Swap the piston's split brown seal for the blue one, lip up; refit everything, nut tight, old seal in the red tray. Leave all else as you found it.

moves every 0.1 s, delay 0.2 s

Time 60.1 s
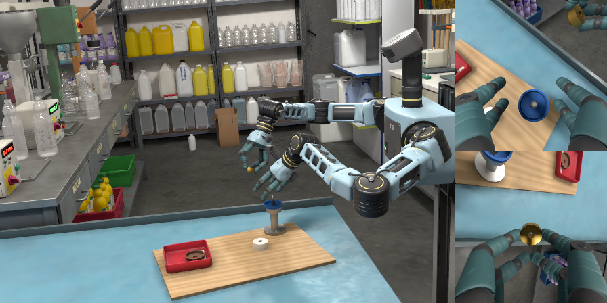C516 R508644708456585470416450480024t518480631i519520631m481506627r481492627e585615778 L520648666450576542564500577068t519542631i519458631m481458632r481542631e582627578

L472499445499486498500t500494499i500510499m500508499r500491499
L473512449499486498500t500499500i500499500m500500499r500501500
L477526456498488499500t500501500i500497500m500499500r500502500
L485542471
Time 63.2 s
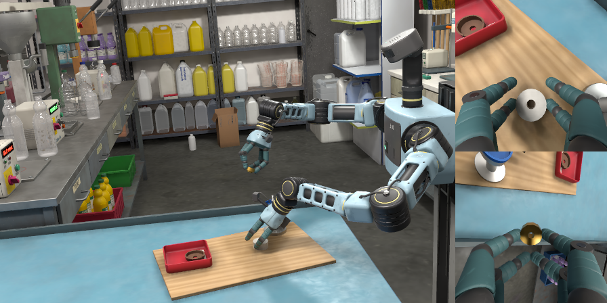C516 R508644708456585470416450480024t518480631i519520631m481506627r481492627e585615778 L507679641444578528545500589040t519528631i519472631m481471631r481529631e592636571

L501446500r500498499e492479499
L501437501m500502499
L504434503500501500500
L511435508500503500500r500498500
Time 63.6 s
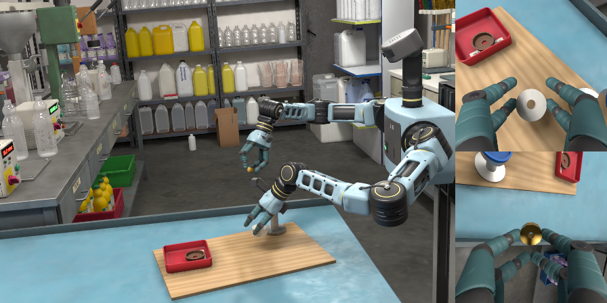C516 R508644708456585470416450480024t518480631i519520631m481506627r481492627e585615778 L507663641444578528545500589040t519528631i519472631m481471632r481529631e590630570

L522445517500507500500
L536462527500511499500r500497500
L545479534500514499500m500502500
L548491537500515500500
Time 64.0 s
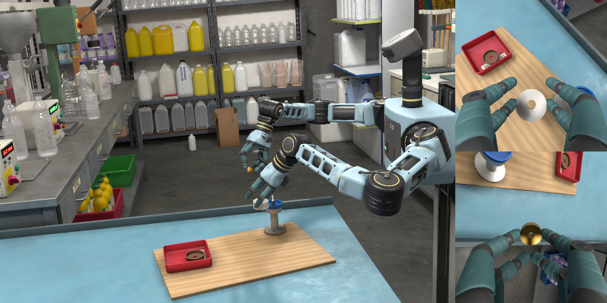C516 R508644708456585470416450480024t518480631i519520631m481506627r481492627e585616778 L513645646446578531550500586040t519528631i519472631m481471631r481529631e587624570

L543497533500514500500
L533499525500511500500
L522500516m500503499
L512500508500504499500
